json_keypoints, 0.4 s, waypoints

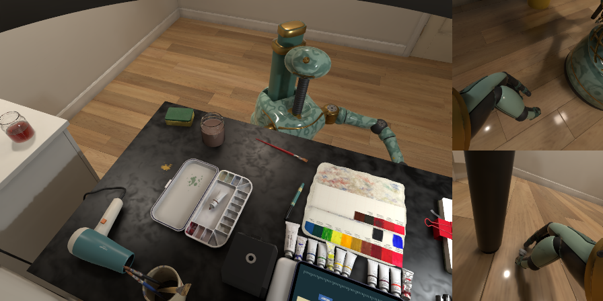R -30 -490 14, 12 -45 -89, -94 -35 5, 13, tips 13 22 104, 13 58 105, 5 37 62. L 348 268 264, -71 2 -71, -54 64 55, 17, tips 13 -19 104, 13 -60 106, 5 -36 63. Camera 817 -648 1475, -59 23 -77, 39 92 -2
{"right": {"points": [-44.0, -436.6, 120.0, -14.4, -484.3, 12.7, -45.5, -495.8, 14.3], "thumb": [12.6, 21.7, 104.4], "index": [13.1, 58.4, 105.2], "middle": [5.3, 36.5, 62.2]}, "left": {"points": [432.9, 265.7, 349.0, 338.0, 279.4, 274.5, 358.0, 255.8, 254.0], "thumb": [12.7, -18.6, 104.3], "index": [12.7, -60.3, 105.6], "middle": [5.4, -36.4, 62.6]}}

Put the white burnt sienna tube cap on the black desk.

{"right": {"points": [-43.0, -436.1, 119.7, -19.9, -486.4, 12.7, -38.6, -493.3, 13.8], "thumb": [12.4, 26.6, 104.6], "index": [13.0, 52.9, 105.3], "middle": [5.3, 36.7, 62.9]}, "left": {"points": [432.8, 266.2, 348.9, 337.8, 279.9, 274.4, 357.8, 256.4, 253.9], "thumb": [12.5, -18.4, 104.3], "index": [12.4, -60.3, 105.7], "middle": [5.4, -36.4, 62.7]}}
